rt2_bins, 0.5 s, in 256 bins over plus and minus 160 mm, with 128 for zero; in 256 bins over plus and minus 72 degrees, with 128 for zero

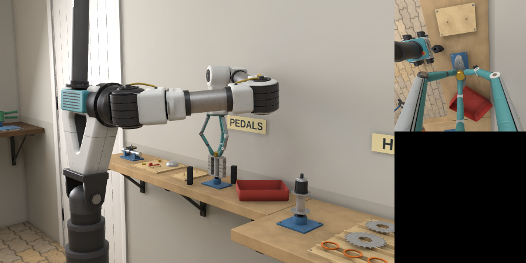R 493 -134 128, 0 0 -100, 75 -66 0, 20, tips 0 -15 199, 14 8 198, -15 8 199. Camera -689 -1216 469, 70 70 -16, 71 -71 0

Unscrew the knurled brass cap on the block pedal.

0 128 128 128 128 128 231 248 128 122 130 134 132 131 121 132 131
